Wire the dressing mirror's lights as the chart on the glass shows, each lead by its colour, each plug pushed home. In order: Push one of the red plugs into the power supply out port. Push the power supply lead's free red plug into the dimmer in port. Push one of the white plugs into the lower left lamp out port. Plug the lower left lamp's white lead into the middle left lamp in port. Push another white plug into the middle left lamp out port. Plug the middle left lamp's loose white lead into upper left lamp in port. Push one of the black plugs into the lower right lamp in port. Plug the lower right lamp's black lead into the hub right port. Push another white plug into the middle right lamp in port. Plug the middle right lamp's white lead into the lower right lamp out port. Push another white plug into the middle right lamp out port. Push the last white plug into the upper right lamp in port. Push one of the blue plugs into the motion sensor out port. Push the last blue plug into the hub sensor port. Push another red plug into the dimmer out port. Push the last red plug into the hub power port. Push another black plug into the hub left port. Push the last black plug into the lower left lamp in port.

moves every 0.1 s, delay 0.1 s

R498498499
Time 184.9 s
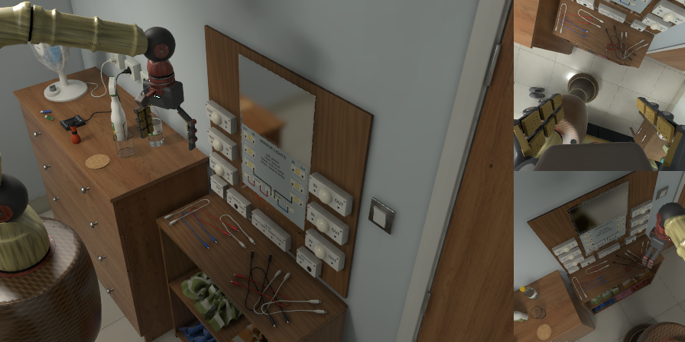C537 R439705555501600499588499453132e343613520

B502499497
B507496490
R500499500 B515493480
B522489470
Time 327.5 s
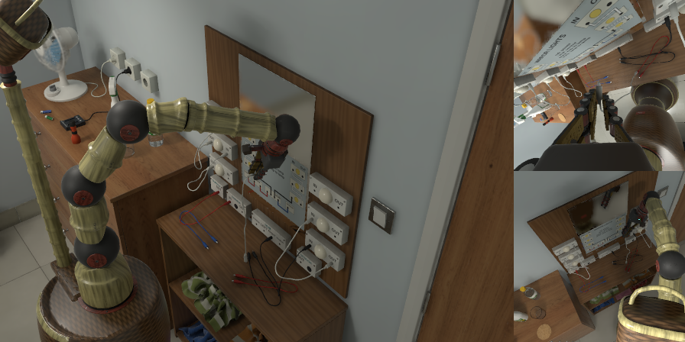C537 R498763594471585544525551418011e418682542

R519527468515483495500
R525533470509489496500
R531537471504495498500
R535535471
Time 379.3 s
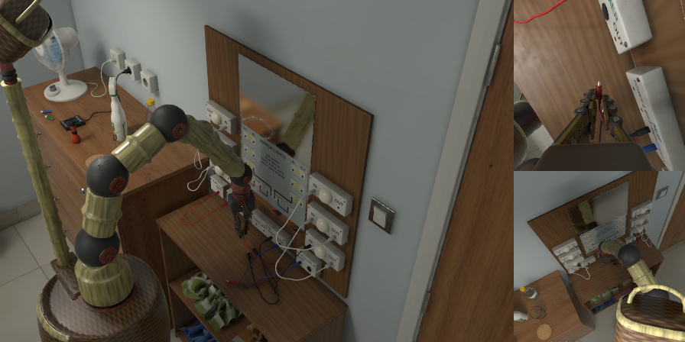C537 R483858633501600504597498524011e433709584

R494500505501531500500
R494500506501532500500
R493499506502534500500
R492498507503535499500
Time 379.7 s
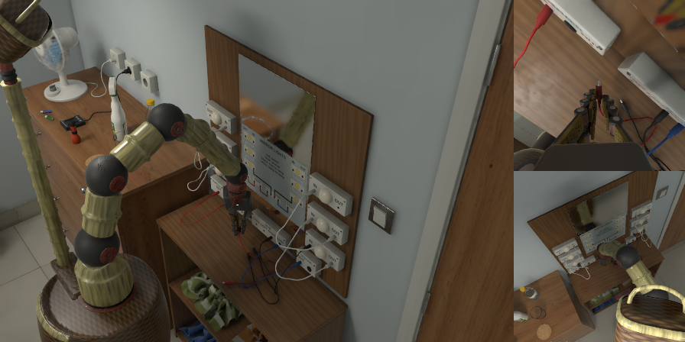C537 R481859636503600504598498479011e432709585

R492497508503535499500
R489496512502534500500
R486495517502529501500
R486494523502517500500
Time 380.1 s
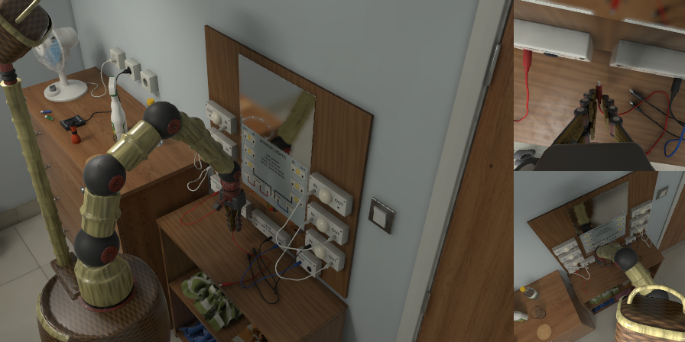C537 R477858640507600506574499433011e428708587

R487493526501506500500
R494493523
R501496515
R503498507
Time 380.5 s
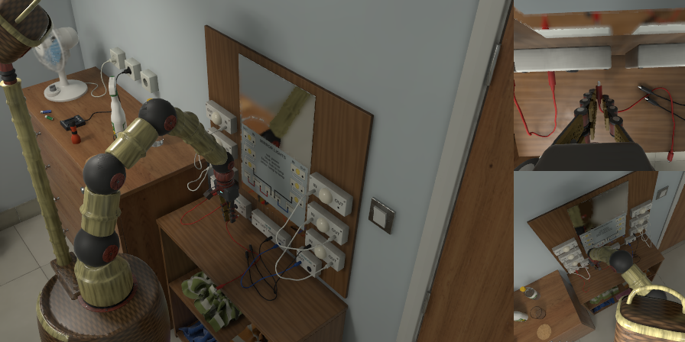C537 R472856651508600505563499422011e425709592

hold
hold
hold
R500498499
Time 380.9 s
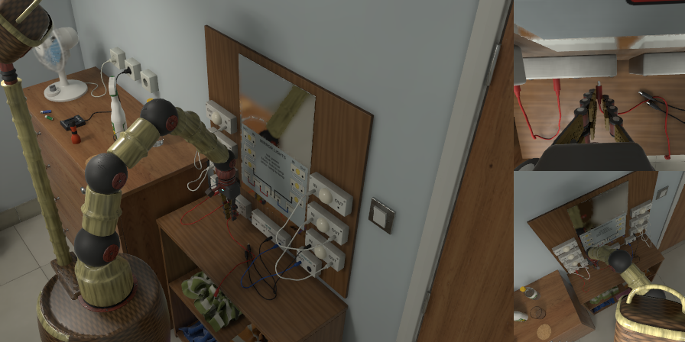C537 R473856653507600506563500422011e425709593

hold
R501498499500501500500
R503498500
R504497501
